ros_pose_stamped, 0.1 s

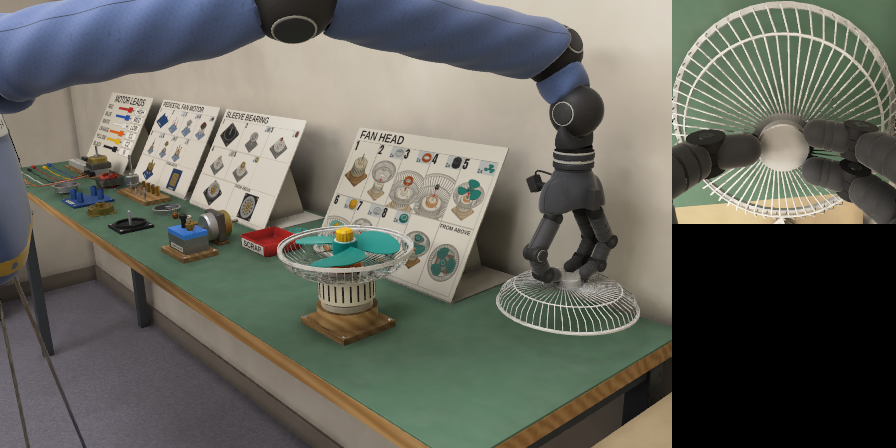R 976 -549 92, 0 0 -100, 99 12 0, 29, tips 0 -28 159, 15 23 160, -15 25 161. Base. Camera 278 -1352 490, 34 90 -28, 93 -37 -4
pose: {position: {x: 0.9763, y: -0.5487, z: 0.0920}, orientation: {x: 0.665, y: 0.747, z: 0.001, w: 0.002}}
gripper: {position: 0.0290}
thumb: {thumb_x: 0.0000, thumb_y: -0.0277, thumb_z: 0.1589}
index: {index_x: 0.0152, index_y: 0.0229, index_z: 0.1603}
middle: {middle_x: -0.0152, middle_y: 0.0246, middle_z: 0.1605}
base: {forward: 0.0000, left: 0.0000, turn_left: 0.000}

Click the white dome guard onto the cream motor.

pose: {position: {x: 0.9763, y: -0.5478, z: 0.0935}, orientation: {x: 0.665, y: 0.747, z: 0.000, w: 0.000}}
gripper: {position: 0.0143}
thumb: {thumb_x: 0.0000, thumb_y: -0.0183, thumb_z: 0.1544}
index: {index_x: 0.0152, index_y: 0.0164, index_z: 0.1573}
middle: {middle_x: -0.0152, middle_y: 0.0166, middle_z: 0.1565}
base: {forward: 0.0001, left: 0.0000, turn_left: 0.000}
